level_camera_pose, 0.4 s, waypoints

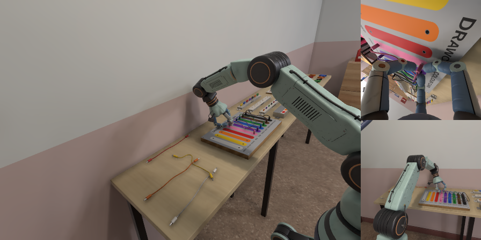R 217 458 875, 53 85 0, -36 22 91, 19, tips 0 -19 133, 12 7 131, -16 10 133. Base. Camera 495, -4 42 91, 100 9 0
R554615469553585500464522591019t500500500i500500500m500500500 B500500500

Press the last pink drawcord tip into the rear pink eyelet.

R555615469538592496481513597023t500501500i507504503
